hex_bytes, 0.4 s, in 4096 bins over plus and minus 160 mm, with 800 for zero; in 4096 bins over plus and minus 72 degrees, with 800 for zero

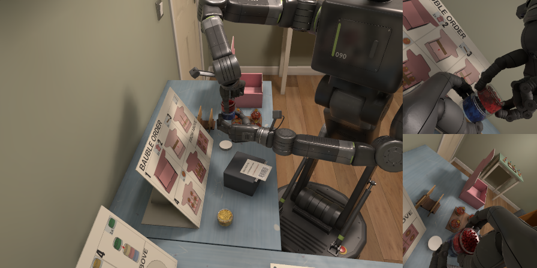R 51 596 858, 0 100 0, 23 0 97, 44, tips 15 17 124, 23 76 125, 5 75 125, -10 43 56, -22 42 51. L 49 641 851, -38 1 92, 92 0 38, 46, tips 15 -14 124, 23 -74 126, 6 -74 125, -10 -38 58, -22 -42 51. Base. Camera 829, -5 64 76, 100 7 0

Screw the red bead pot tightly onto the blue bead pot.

8017FF80780A80DBFDB23800800800800800800800800800800800800800800800800800800800800800AE9800800800800800800800800800800800800800800800800800800
